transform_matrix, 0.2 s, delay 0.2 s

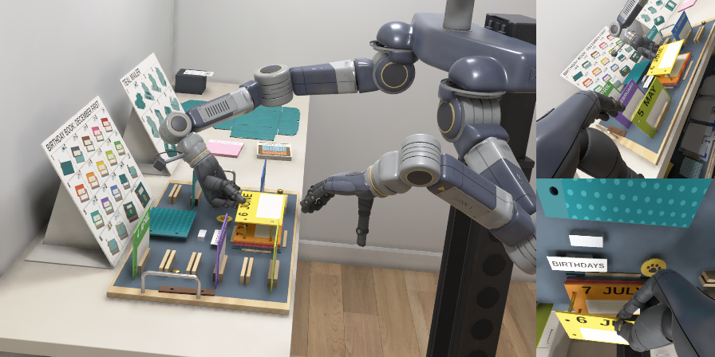R 477 -64 89, -70 70 -17, -9 -32 -94, 0, tips 15 40 123, 17 51 125, 6 45 63, -10 43 56, -22 42 51. L 374 327 206, 14 -21 -97, -54 80 -26, 96, tips 15 12 123, 21 -106 124, 4 -106 125, -13 -107 122, -28 -104 102. Base. Camera 835 1600 763, -23 -91 -34, -97 22 7
right matrix: 0.709 -0.094 -0.699 0.477 0.644 -0.318 0.696 -0.064 -0.288 -0.943 -0.165 0.089; gripper: 0.000; thumb: 0.015 0.040 0.123; index: 0.017 0.051 0.125; middle: 0.006 0.045 0.063; ring: -0.010 0.043 0.056; little: -0.022 0.042 0.051
left matrix: -0.832 -0.537 0.140 0.374 -0.555 0.804 -0.215 0.327 0.003 -0.257 -0.967 0.206; gripper: 0.096; thumb: 0.015 0.012 0.123; index: 0.021 -0.106 0.124; middle: 0.004 -0.106 0.125; ring: -0.013 -0.107 0.122; little: -0.028 -0.104 0.102
base: 0.000 0.000 0.000

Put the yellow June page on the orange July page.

right matrix: 0.701 -0.090 -0.707 0.478 0.641 -0.353 0.681 -0.064 -0.311 -0.931 -0.189 0.076; thumb: 0.021 0.064 0.112; index: 0.022 0.025 0.112
left matrix: -0.832 -0.537 0.140 0.374 -0.555 0.804 -0.215 0.328 0.003 -0.256 -0.967 0.206
